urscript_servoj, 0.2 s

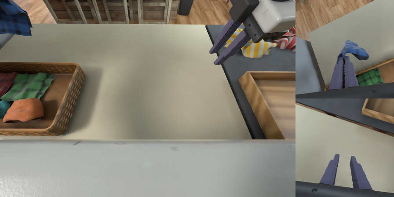R joints 133 50 -113 117 -72 82 -37, 425 -209 906, 21 0 -98, -96 -17 -21, 30. L joints 134 55 -106 60 100 -99 -13, 546 483 1064, 37 0 -93, -27 -96 -11, 3. Torso joints 194. Base. Head 0 60. Camera 136 0 1146, 50 0 -87, 0 -100 0
servoj([2.3188, 0.8645, -1.9724, 2.0436, -1.2558, 1.4368, -0.6526]) # right
rq_move(195) # right
servoj([2.3406, 0.9587, -1.8479, 1.0484, 1.7404, -1.7209, -0.2220]) # left
rq_move(248) # left
set_torso([0.194])
set_base([0.000, 0.000, 0.0000])
set_head([-0.0001, 1.0459])

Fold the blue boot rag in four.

servoj([2.3180, 0.8652, -1.9731, 2.0447, -1.2573, 1.4357, -0.6522]) # right
servoj([2.3731, 0.9218, -1.8594, 1.1000, 1.7754, -1.7314, -0.2842]) # left
rq_move(243) # left
set_base([0.000, 0.000, -0.0001])
